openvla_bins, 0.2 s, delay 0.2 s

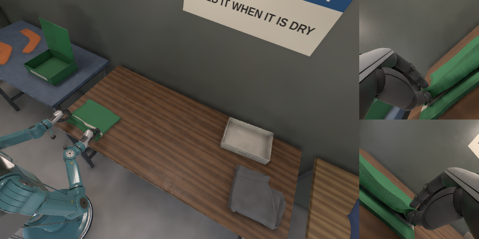R -536 92 1262, 25 -6 97, 40 -90 -16, 5, tips 15 37 124, 21 57 126, 4 57 125. L -747 -25 1320, 24 -5 97, -41 90 15, 5, tips 16 -38 124, 21 -58 125, 4 -57 125. Base. Camera 1166, 10 -57 -81

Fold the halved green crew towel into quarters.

128 128 128 128 128 128 33 128 126 128 128 129 128 128 129 128 128 128 128 128 128 128 34 128 129 128 128 126 128 128 126 128 128 128 128
